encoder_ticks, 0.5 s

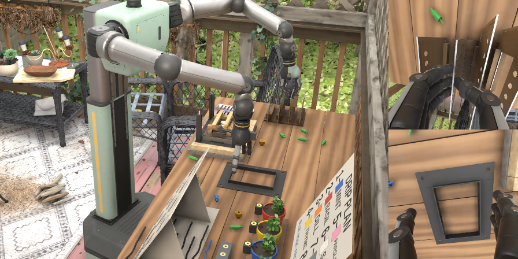R joints 90 12 -110 57 -73 10 34, 645 -123 87, -1 0 -100, -21 98 1, 126, tips 0 -74 145, 23 73 147, 0 73 147, -23 73 146. L joints 104 57 -122 78 -62 5 127, 615 486 135, 19 4 -98, -94 -26 -20, 0, tips 0 8 144, 23 -6 146, 0 -6 145, -23 -6 146. Torso joints 773. Base. Camera 1361 -1646 1113, -46 75 -47, 85 53 2
3067,2188,802,2702,1218,2167,2439,126,0,-74,145,23,73,147,0,73,147,-23,73,146,3228,2696,661,2930,1346,2107,3495,0,0,8,144,23,-6,146,0,-6,145,-23,-6,146,773,0,0,2048

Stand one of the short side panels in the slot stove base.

3068,2189,802,2703,1218,2167,2439,126,0,-74,145,23,73,147,0,73,147,-23,73,146,3335,2702,677,2947,1232,2135,3488,0,0,-20,125,23,10,138,0,8,138,-23,10,138,772,0,0,2048
